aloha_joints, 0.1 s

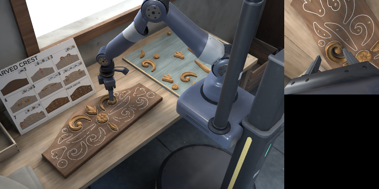R joints -37 59 77 0 44 151, 468 303 74, 0 0 -100, -91 41 0, 74. Torso joints 572. Base. Camera -441 916 1136, 53 -48 -70, -67 -74 0
[-0.639, 1.024, 1.352, -0.005, 0.762, 2.639, 0.67, 0.572, 0.000, 0.000, 0.000]

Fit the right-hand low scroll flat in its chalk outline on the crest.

[-0.570, 0.988, 1.404, -0.005, 0.746, 2.343, 0.67, 0.572, 0.000, 0.000, 0.000]
